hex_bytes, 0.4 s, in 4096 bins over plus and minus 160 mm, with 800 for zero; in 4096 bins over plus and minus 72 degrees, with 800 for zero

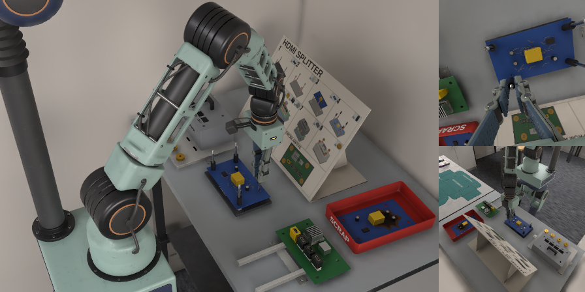R 105 1029 1119, 0 100 1, -46 -1 89, 13. Base. Camera 1970, 0 64 77, 100 0 0

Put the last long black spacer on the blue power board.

7FD7FC99C800800800EED800800800
